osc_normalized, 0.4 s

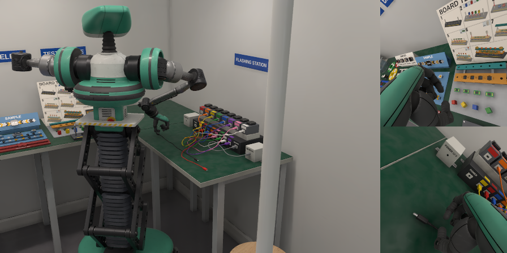R 369 -163 25, 0 0 -100, 67 -74 0, 7, tips 18 31 107, 18 63 108, 6 44 74, -10 40 66, -21 39 60. L 375 360 247, -1 1 -100, -25 -97 0, 8, tips 18 -31 107, 18 -64 108, 6 -44 75, -10 -40 66, -21 -39 59. Base. Camera -1654 -577 763, 94 11 -32, 12 -99 0

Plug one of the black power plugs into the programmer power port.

[0.019, 0.018, -0.030, -0.005, 0.000, 0.008, 0.85, 0.000, 0.000, 0.000, 0.000, 0.000, 0.000, 0.000, 0.000, 0.000, 0.000, 0.000, 0.000, 0.000, 0.000, 0.000, 0.000, 0.000, 0.000, 0.000, 0.000, 0.000, 0.82, 0.000, 0.000, 0.000, 0.000, 0.000, 0.000, 0.000, 0.000, 0.000, 0.000, 0.000, 0.000, 0.000, 0.000, 0.000, 0.000, 0.000, 0.000]
